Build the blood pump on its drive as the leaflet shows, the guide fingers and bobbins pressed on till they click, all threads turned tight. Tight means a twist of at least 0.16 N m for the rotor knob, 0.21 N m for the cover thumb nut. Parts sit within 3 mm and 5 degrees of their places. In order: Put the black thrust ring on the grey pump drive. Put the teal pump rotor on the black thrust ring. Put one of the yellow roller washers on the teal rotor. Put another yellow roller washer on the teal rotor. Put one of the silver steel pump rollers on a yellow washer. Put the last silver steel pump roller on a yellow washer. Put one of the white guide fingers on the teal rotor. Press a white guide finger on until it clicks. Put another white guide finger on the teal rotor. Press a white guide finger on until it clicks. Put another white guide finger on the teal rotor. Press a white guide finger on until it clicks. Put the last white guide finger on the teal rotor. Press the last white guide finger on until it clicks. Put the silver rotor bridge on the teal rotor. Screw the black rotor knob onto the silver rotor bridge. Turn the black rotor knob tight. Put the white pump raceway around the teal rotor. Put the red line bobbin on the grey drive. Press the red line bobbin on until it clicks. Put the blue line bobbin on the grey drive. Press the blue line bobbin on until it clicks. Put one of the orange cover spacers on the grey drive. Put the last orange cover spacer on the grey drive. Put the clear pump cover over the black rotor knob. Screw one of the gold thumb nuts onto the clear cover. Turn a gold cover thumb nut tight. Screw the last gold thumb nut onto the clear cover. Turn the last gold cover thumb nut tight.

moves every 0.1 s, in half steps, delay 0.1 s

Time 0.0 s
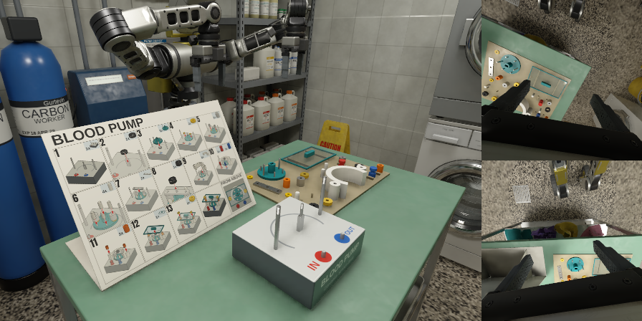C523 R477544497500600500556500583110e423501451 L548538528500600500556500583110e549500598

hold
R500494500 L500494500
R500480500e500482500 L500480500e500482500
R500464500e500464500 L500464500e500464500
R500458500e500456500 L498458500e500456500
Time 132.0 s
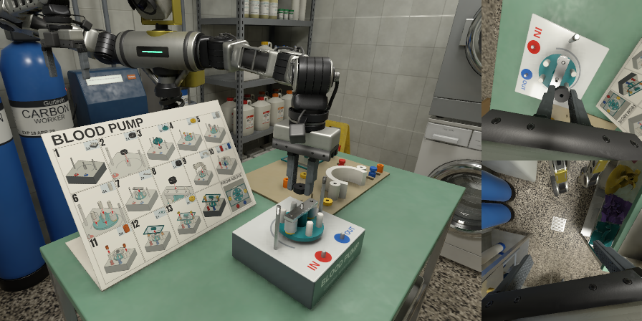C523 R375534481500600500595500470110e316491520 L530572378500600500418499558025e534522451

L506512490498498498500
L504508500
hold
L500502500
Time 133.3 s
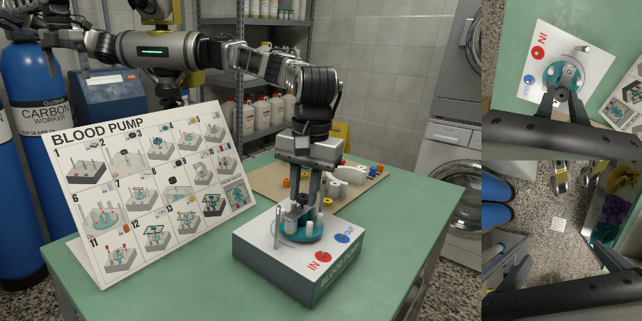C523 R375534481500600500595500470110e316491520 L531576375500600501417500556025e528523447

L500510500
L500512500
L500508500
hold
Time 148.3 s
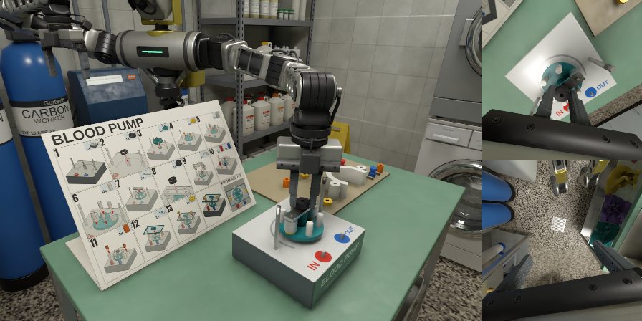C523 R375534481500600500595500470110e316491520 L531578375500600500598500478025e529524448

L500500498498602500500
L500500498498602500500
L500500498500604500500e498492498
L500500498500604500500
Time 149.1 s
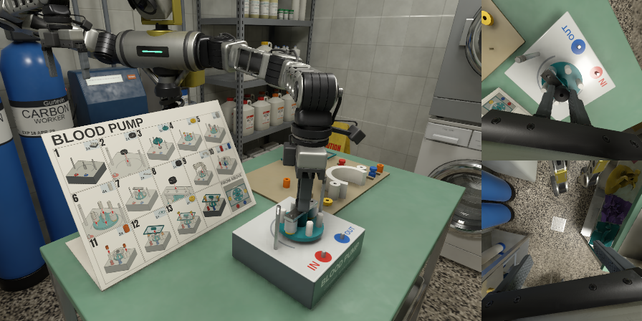C523 R375534481500600500595500470110e316491520 L531578375499600500479500402025e528524447

L500500500500604500500
L500500500500604500500
L500500500500602500500e500494500
L500500500500596500500
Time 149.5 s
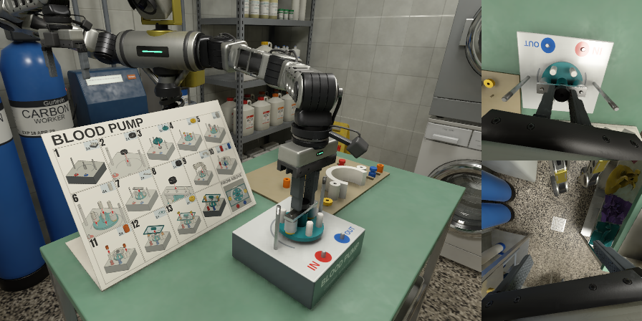C523 R375534481500600500595500470110e316491520 L531578375500600501416500446025e528524447

L500500500500560500500
hold
hold
L500500500500500500500
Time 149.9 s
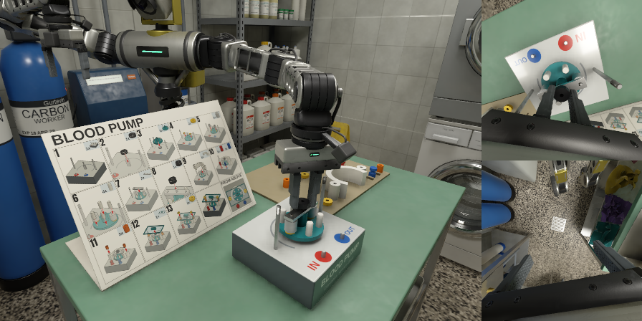C523 R375534481500600500595500470110e316491520 L531578375500600501402500479025e528523447

L500500500500494500510
L500500500500456500500
L500500500500416500500
L500500500500402500500
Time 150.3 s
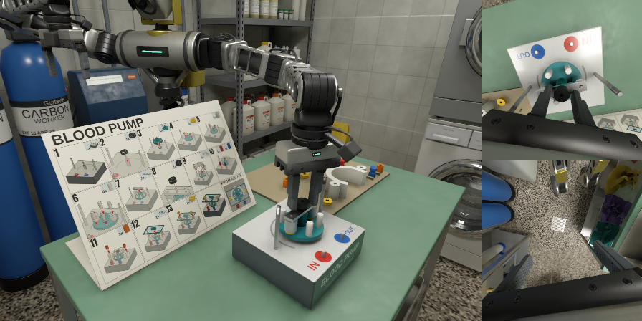C523 R375534481500600500595500470110e316491520 L531578375500600501410500457035e528523447

L500500500500398500500
L500500500500396500500e502498500
L500500500500398500500
L500500500500398500500
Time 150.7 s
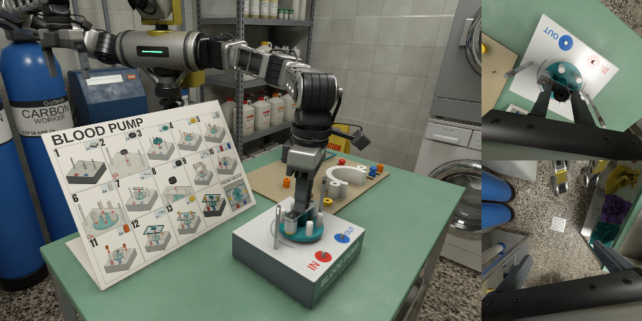C523 R375534481500600500595500470110e316491520 L531578375499600500466500406035e528524447

L500500500500398500500
L500500500500398500500
L500500500500396500500e502496500
L500500500500396500500
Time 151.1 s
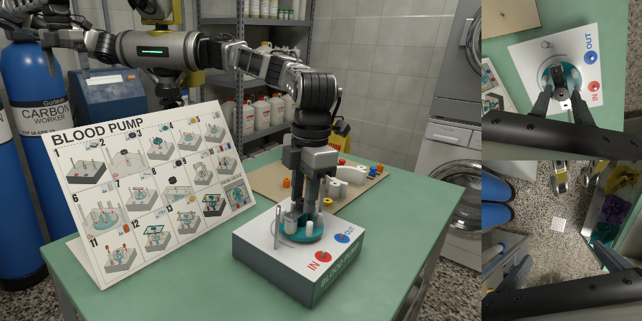C523 R375534481500600500595500470110e316491520 L531578375500600500542500409035e529524447

L500498500500398500500
L500500500500398502500
L500502500500398502500
L500500500500398500500
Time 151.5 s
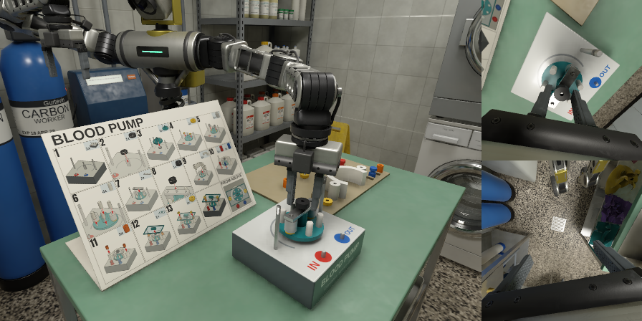C523 R375534481500600500595500470110e316491520 L531578375500600499594500466035e529524448

L500500500500398500500
L500500500500396500500e500496498
L500500500500396500500
L502498500500398500500
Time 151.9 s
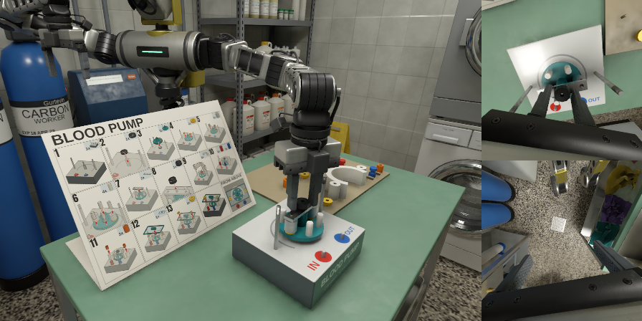C523 R375534481500600500595500470110e316491520 L531578375501600499591500542035e529525448

L500500502500398500500
L500500500500398500500
L500500500500398500500
L500502500500396502500
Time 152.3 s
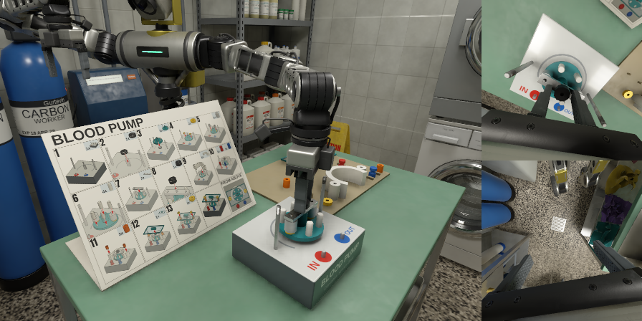C523 R375534481500600500595500470110e316491520 L531578375501600500535500594035e528525447

L500502500500398500500e498496498
L500500500500398500500
L500498500500398500500
L500500502500398500500
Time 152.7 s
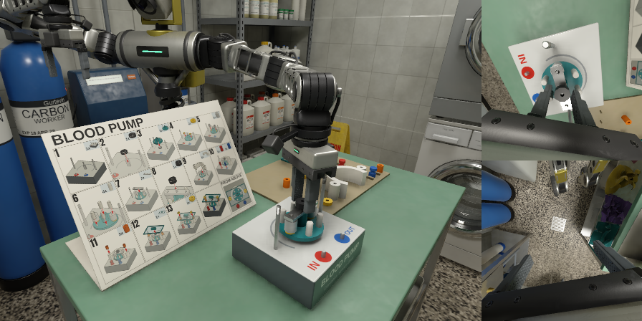C523 R375534481500600500595500470110e316491520 L531578375501600500458500591035e528525447

L500500500500404500500
L500500500500440500500
L500500500500486500464
L500500500500540500500
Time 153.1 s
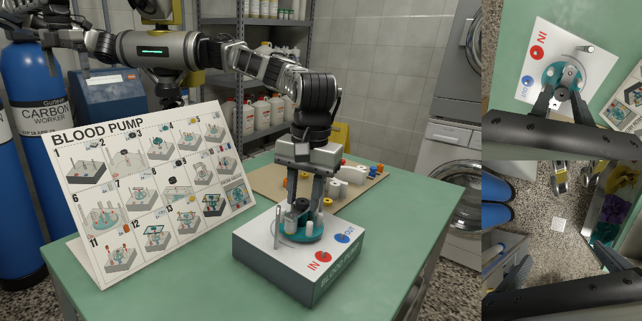C523 R375534481500600500595500470110e316491520 L531578375500600501417500555035e527526447

L500500500500584500500
L500500500500600500500e504494504
L500500500500602500500
L500500500500604500500
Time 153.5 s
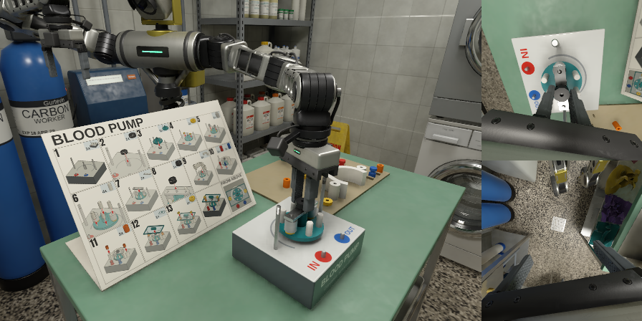C523 R375534481500600500595500470110e316491520 L531578375501600501463500593026e528525447

L500500500500604500500
L500500500500602500500
L500500500500602500500
L500500500500604500500
